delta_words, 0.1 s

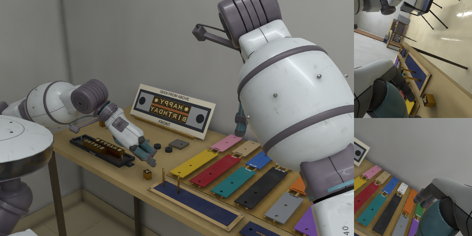R 176 275 670, 0 100 0, 64 0 77, 119, tips 21 -14 152, 30 130 154, 6 130 155. L -88 505 899, 47 83 30, -63 8 77, 18, tips 22 -31 153, 23 -85 155, 9 -54 92. Base. Camera 562, 0 38 92, 100 -1 0

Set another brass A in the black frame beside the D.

R right 0 L left 1 down 5 near 17 tipaway 1 close 1t500500500i500500500m500500500 B500500500
